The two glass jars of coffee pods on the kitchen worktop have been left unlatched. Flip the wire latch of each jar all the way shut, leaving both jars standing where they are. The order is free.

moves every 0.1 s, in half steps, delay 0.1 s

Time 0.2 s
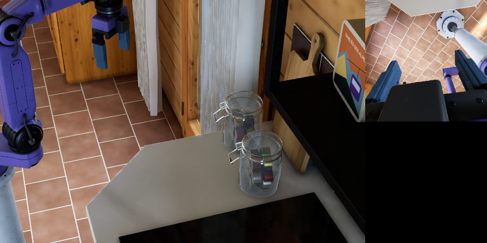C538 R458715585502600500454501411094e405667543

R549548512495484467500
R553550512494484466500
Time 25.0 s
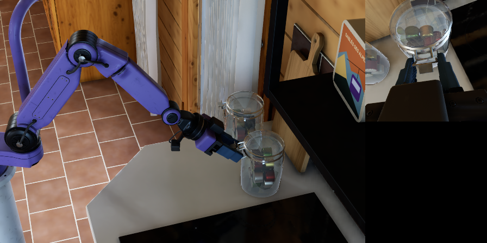C538 R538765550573568507510500400038e446682541

R499500498497500534500
R500500500496500536500
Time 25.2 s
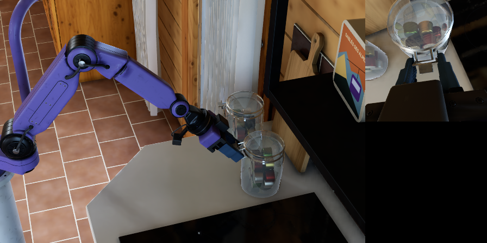C538 R538765549564577506509500400038e447684539

R501500502497500538500
R501500502497500538500
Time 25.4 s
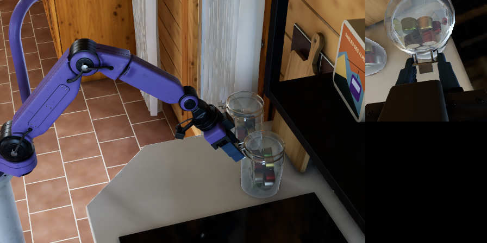C538 R538765549552585505509500400038e450686540

R499502503496500528500
R496506502497500514517
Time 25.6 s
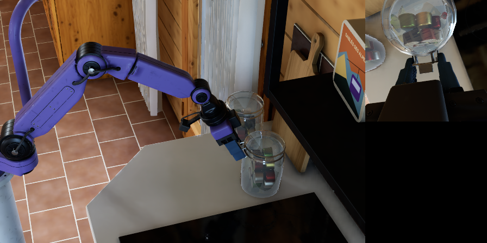C538 R539764550542591504509500400038e453689541

R497508499
hold
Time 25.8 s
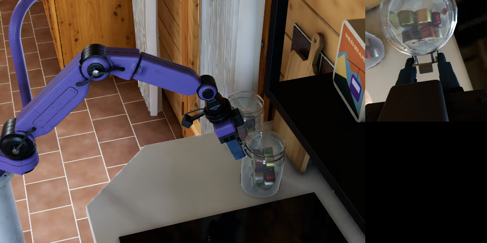C538 R539764550539592503509500400038e453689541

R500506500
R500502500501500502500
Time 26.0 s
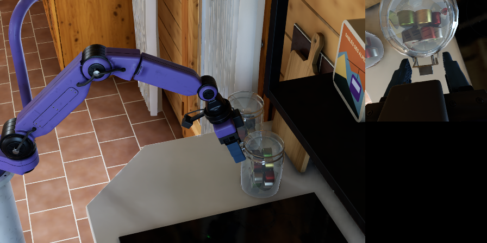C538 R538765550538592503509500400055e454689541

hold
hold
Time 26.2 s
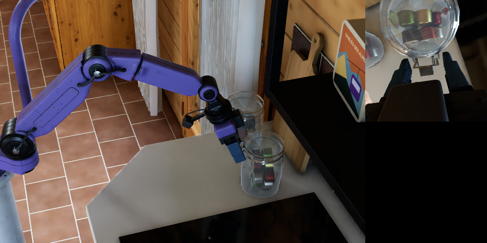C538 R539765550538593504509500400055e454690541

R494496500500500500515
R462476499500500494500
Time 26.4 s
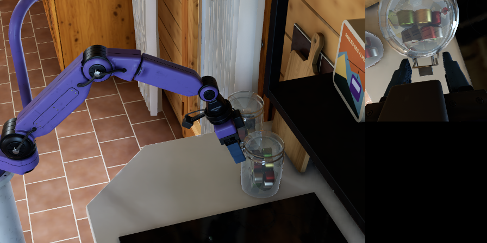C538 R538765549538593504509500400055e453689541

R430454495501502487500
R420442495502502484500
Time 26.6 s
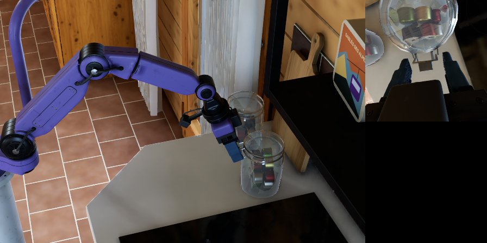C538 R533761549541591503509500400055e444682539

R422438494501502487539
R424434495501502487500
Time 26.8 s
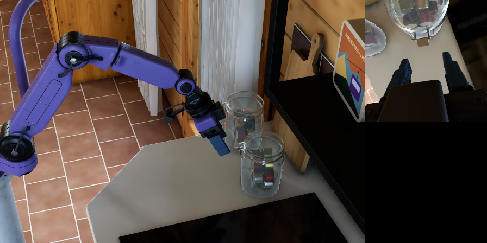C538 R524754549547588504508500400055e433675538

R430436495501502487500
R460462497501500493500
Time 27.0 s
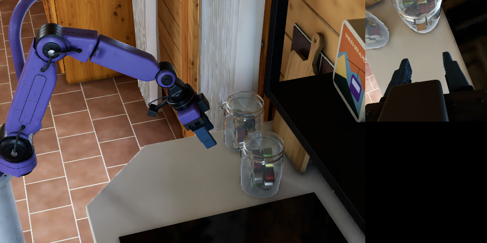C538 R515747548552586503507500400073e422670536

hold
R500500500
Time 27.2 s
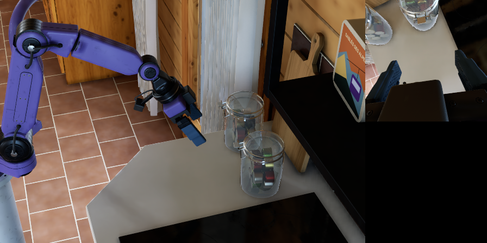C538 R512744548553585504507500400094e420670535

R500500500
hold
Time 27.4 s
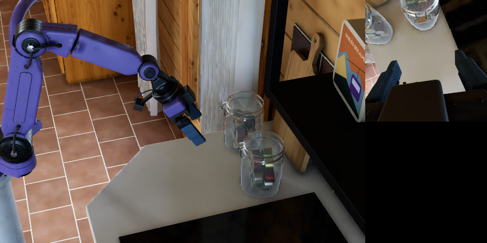C538 R512744548553585504507500400094e420670535

hold
hold
